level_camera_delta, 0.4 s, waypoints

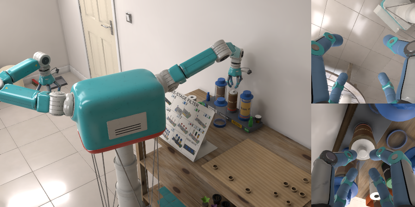R 444 1032 1894, 0 100 1, -95 0 -30, 30, tips 0 -22 124, 22 0 123, 0 22 123, -22 0 123. L -626 913 1649, 0 100 0, 96 0 29, 80, tips 0 46 123, 47 0 123, 0 -47 123, -46 0 123. Base. Camera 1259, -2 52 86, 100 5 0

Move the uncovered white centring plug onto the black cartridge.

R500527500500500500499t500500500i500500500m500500500r500500500 L500500500t500499500i500500500m500500500r500500500 B500500500
